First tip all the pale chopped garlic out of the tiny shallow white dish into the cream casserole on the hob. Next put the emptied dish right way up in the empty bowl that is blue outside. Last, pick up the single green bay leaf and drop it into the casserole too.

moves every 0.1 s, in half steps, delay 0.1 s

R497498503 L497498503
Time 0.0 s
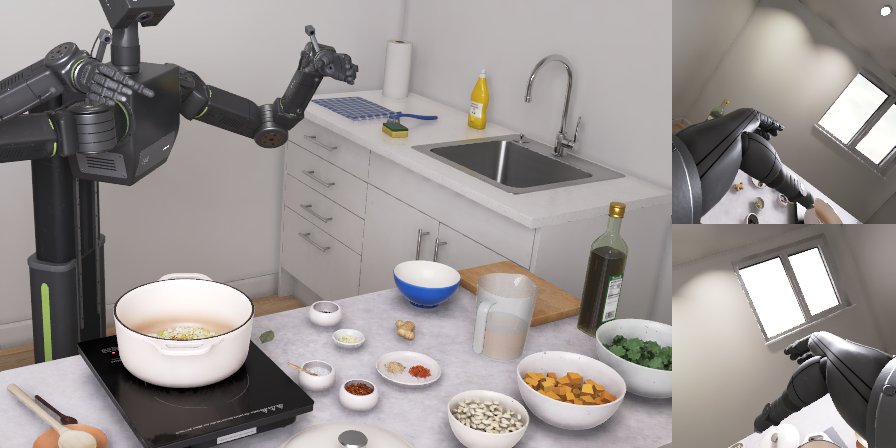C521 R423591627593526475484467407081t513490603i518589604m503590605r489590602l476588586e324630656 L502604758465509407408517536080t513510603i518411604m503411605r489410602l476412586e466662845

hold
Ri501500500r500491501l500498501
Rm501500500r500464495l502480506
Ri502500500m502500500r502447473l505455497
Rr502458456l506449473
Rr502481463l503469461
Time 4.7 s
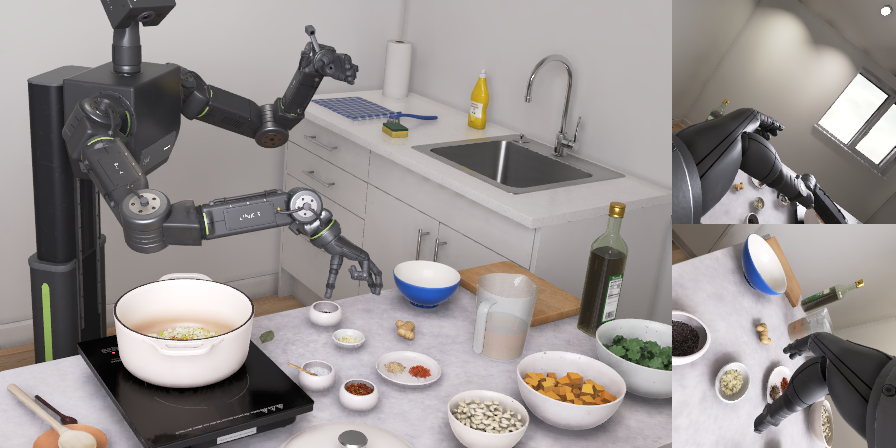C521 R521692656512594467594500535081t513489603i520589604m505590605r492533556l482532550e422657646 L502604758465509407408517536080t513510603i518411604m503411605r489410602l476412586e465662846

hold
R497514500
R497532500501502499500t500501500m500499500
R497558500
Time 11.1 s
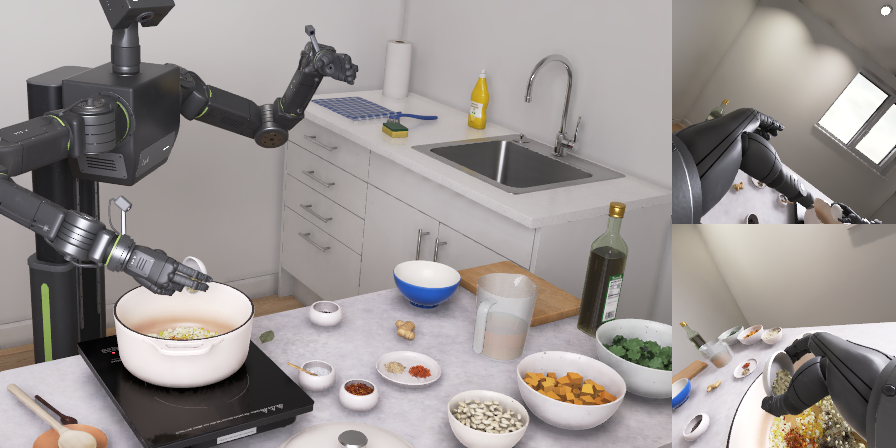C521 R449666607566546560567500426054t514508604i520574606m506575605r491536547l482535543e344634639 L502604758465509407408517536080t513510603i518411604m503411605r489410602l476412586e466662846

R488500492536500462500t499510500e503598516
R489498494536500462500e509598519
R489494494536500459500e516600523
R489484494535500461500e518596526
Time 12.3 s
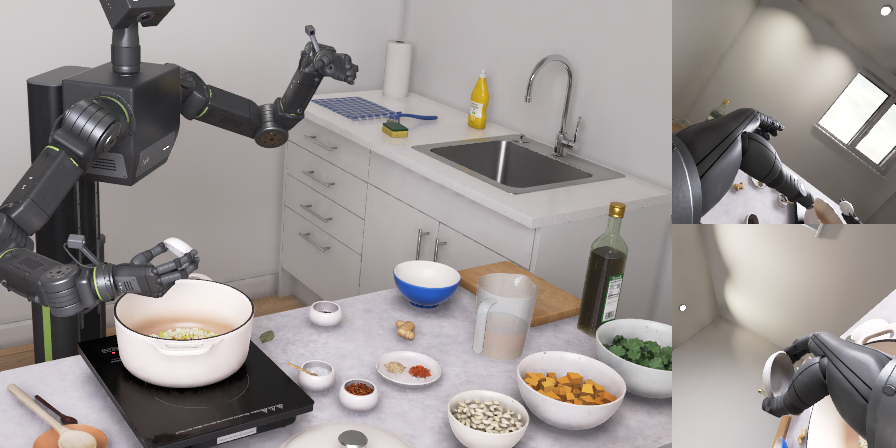C521 R445653603570467563567500426054t513508605i520574606m505575605r491536547l482535543e352676651 L502604758465509407408517536080t513510603i518411604m503411605r489410602l476412586e466662846

R508488512
R502492509
R492504497
R494500500
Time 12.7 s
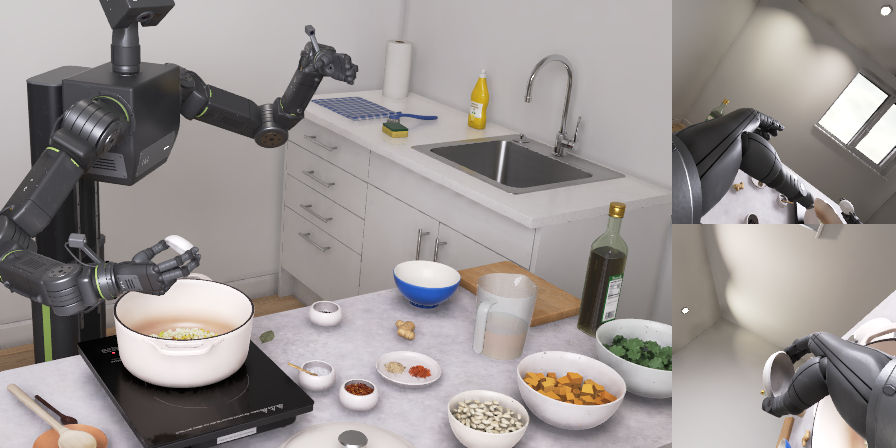C521 R445652604570466563567500426054t513508605i520574606m505575605r491536547l482535543e353677651 L502604758465509407408517536080t513510603i518411604m503411605r489410602l476412586e466662846

R507492510
R507490510
R498498504
R493502498
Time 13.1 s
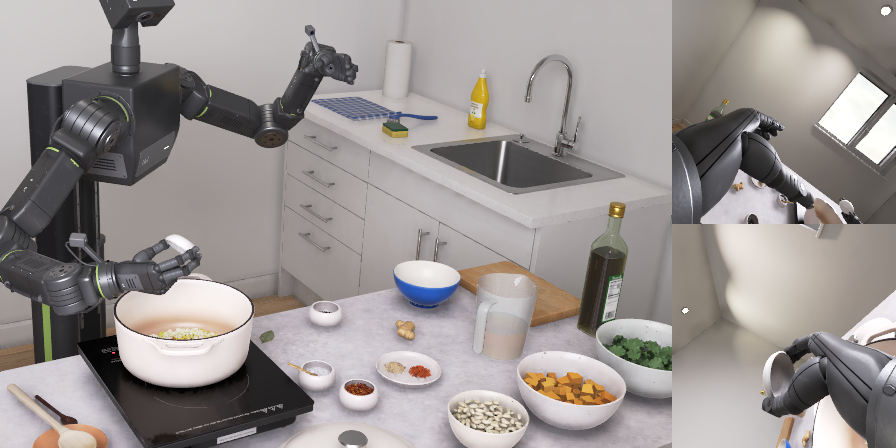C521 R446652604570466563567500426054t513508605i520574606m505575605r491536547l482535543e353678651 L502604758465509407408517536080t513510603i518411604m503411605r489410602l476412586e466662846

Rt501511499
hold
hold
hold
R501510504489500512500
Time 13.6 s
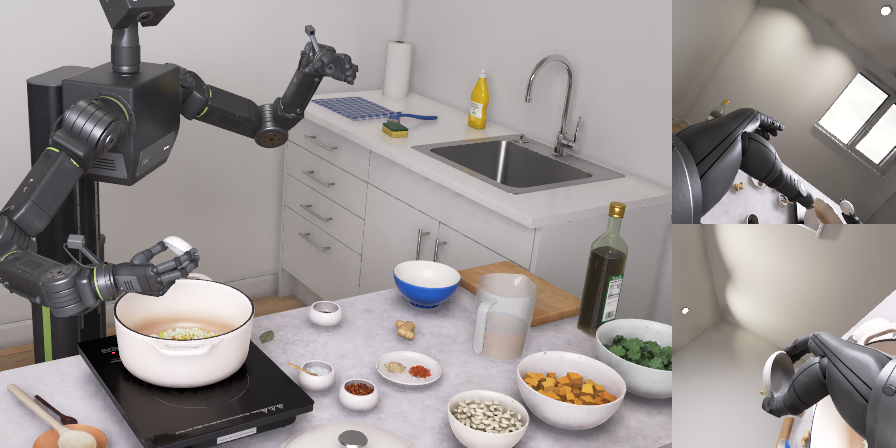C521 R445653603570466563567500426054t513508604i520574606m505575605r491536547l482535543e353678652 L502604758465509407408517536080t513510603i518411604m503411605r489410602l476412586e466662846

R504524507476500527500
R508538512460500542500
R512544516449500554500
R515536519443500559500
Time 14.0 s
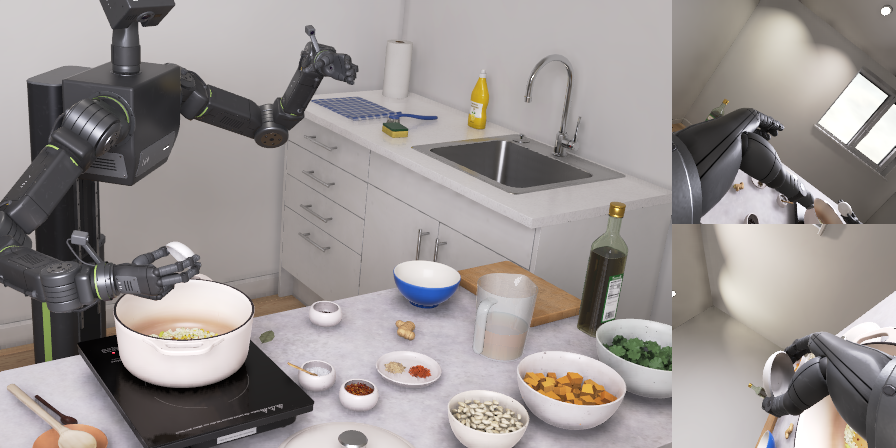C521 R446657604573482566567500426054t513508604i520574606m505575605r491536547l482535543e350673650 L502604758465509407408517536080t513510603i518411604m503411605r489410602l476412586e466662846

R516522521441500563500
R521502524439498563500
R530486530439498561500
R546478545441492551500
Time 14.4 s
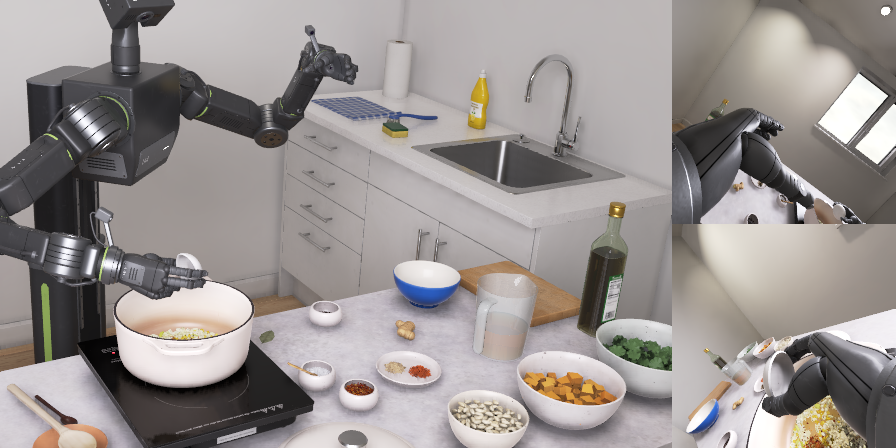C521 R449664607571532563567500426054t513508604i520574606m505575605r491536547l482535543e344657644 L502604758465509407408517536080t513510603i518411604m503411605r489410602l476412586e466662846

R562476563444488537500
R582478582449480524500
R598482597453476513500
R609484606454470506500
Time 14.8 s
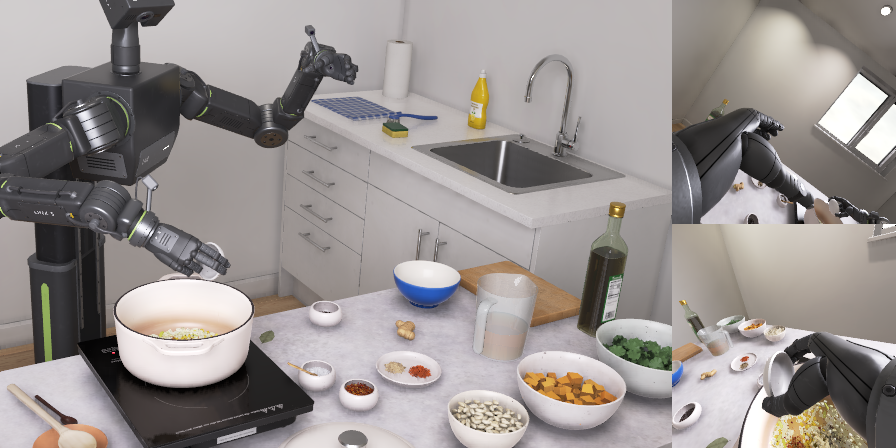C521 R458662615554567550572494431054t513508604i520574606m505575605r491536547l482535543e348642638 L502604758465509407408517536080t513510603i518411604m503411605r489410602l476412586e466662846

R613486611456468502500
R612486612457468501500
R609488612459470499500
R609488612459470499500
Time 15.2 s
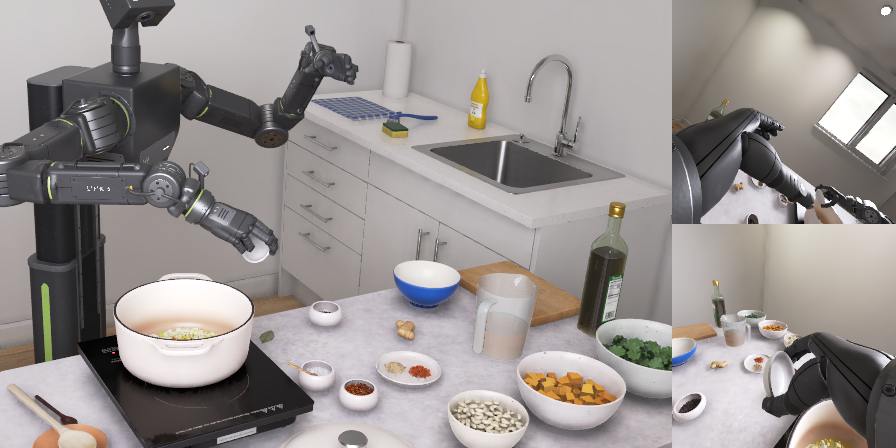C521 R477660633543581539584481449054t513508604i520574606m505575605r491536547l482535543e364634631 L502604758465509407408517536080t513510603i518411604m503411605r489410602l476412586e466662846

R610486611457468501500e638450497
R612486612457468501500
R613486611457468501500
R612488612457468501500
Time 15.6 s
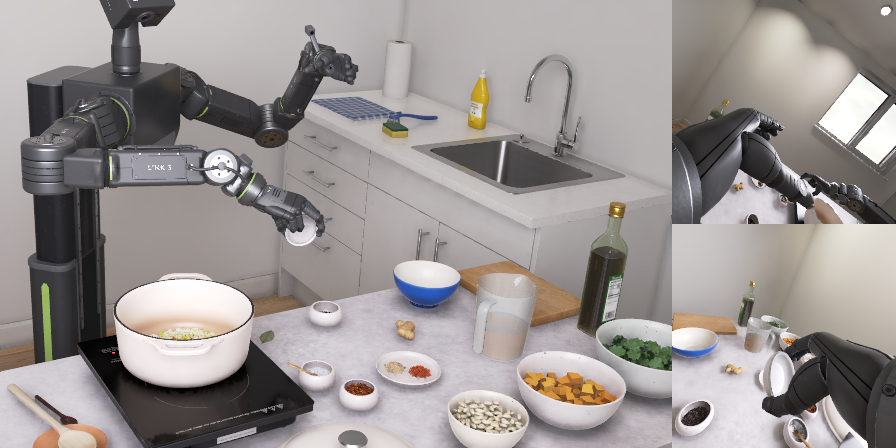C521 R497659651536590526592471472054t513508604i520574606m505575605r491536547l482535543e386626629 L502604758465509407408517536080t513510603i518411604m503411605r489410602l476412586e466662846

R612488612456468502500
R612488612455470500500e648456566
R613486614456470499500e643456581
R612486612456470499500e637462595
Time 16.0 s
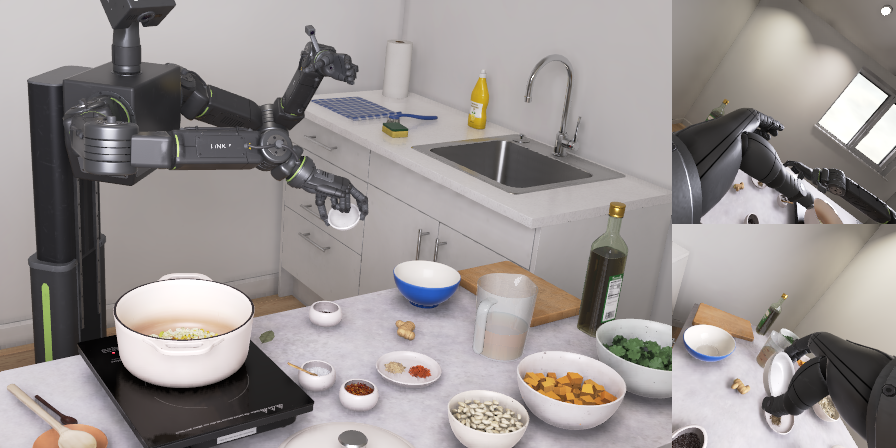C521 R517658670531595508595469498054t513508604i520574606m505575605r491536547l482535543e412619636 L502604758465509407408517536080t513510603i518411604m503411605r489410602l476412586e466662846

R612486612456468499500e630470609
R609488609457468501500e623480621
R608488605459470499500e616492632
R606488603459470499500e603506641
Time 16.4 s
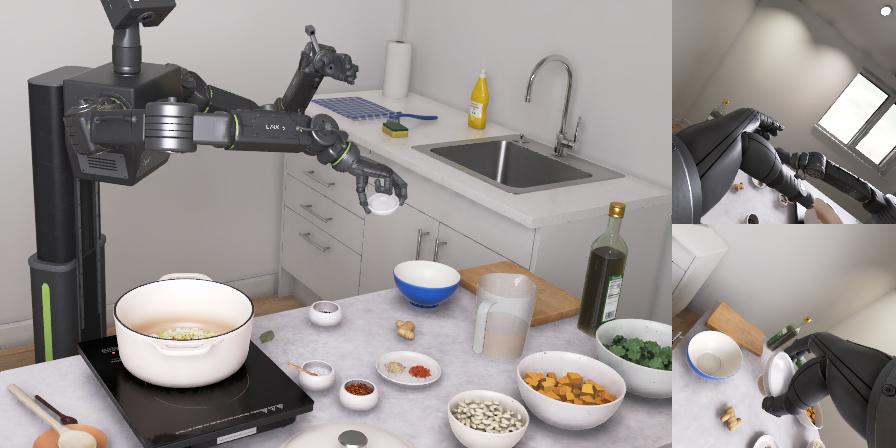C521 R537656688530595490593473523054t513508604i520574606m505575605r491536547l482535543e434613654 L502604758465509407408517536080t513510603i518411604m503411605r489410602l476412586e466662846

R602488599459472499500
R589488587463474498500
R570490569472480499500
R542492540482488498500
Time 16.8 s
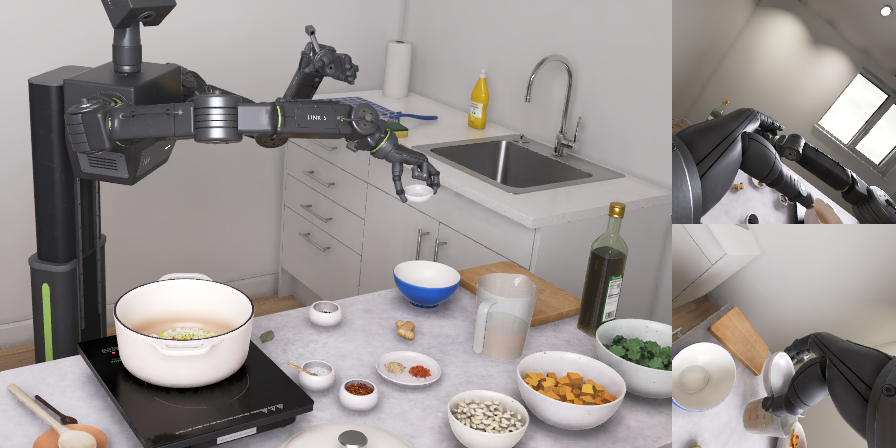C521 R555655705531591474588483545054t513508604i520574606m506575605r491536547l482535543e451615678 L502604759465509407408517536080t513510603i518411604m503411605r489410602l476412586e465662846

R516494515t499510500i500496500
hold
hold
R496496496
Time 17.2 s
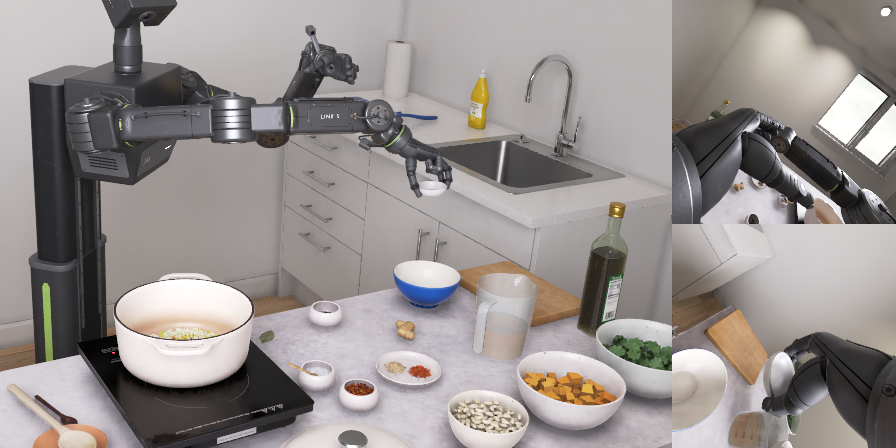C521 R561654711533589468585486551054t513508604i520574605m506575605r491536547l482535543e456618689 L502604759465509407408517536080t513510603i518411604m503411605r489410602l476412586e465662846

hold
hold
hold
R494504497e501510504 L496504498e502508496
